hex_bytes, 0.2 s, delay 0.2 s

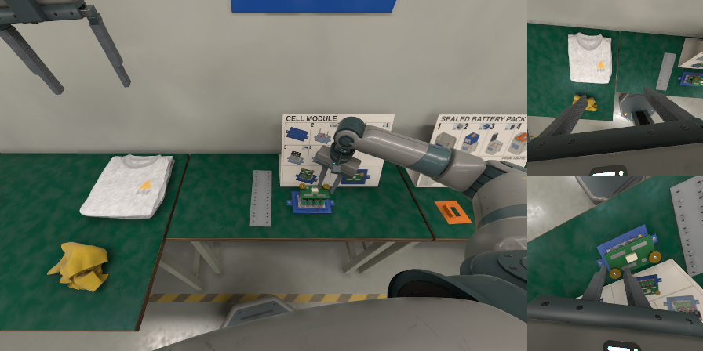R 236 635 436, 0 100 0, -84 0 55, 38. L -379 234 436, 0 100 0, 98 0 22, 128. Base. Camera 1534, 0 79 61, 100 0 0

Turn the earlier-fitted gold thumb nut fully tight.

7FF7EC6CE800800800B3A800800800800800800000800800800
